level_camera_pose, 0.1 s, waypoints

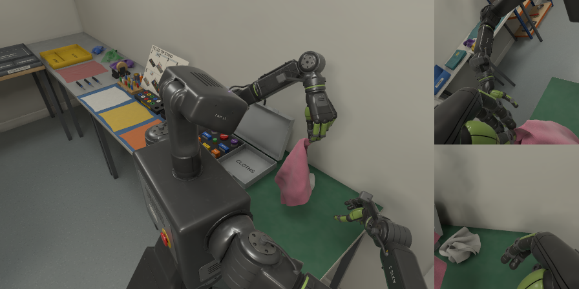R 382 735 581, -46 71 53, 75 1 66, 55, tips 15 12 124, 24 82 126, 6 82 125, -10 40 66, -21 39 60. L 283 544 724, 1 100 0, -20 0 98, 0, tips 18 -50 122, 23 -62 124, 4 -51 124, -10 -43 56, -22 -42 51. Base. Camera 937, -1 62 79, 100 2 0
R596684395454571553575501566055t500500500i500500500m500500500r500500500l500500500 L571636431501600500480500598000t500500500i500500500m500500500r500500500l500500500 B500500500

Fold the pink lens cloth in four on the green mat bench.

R596683396453569554575500566045t500509500i500496500m500496500r500500498l500500498 L571636431501600500486500599000t501477487i498511496m500511494
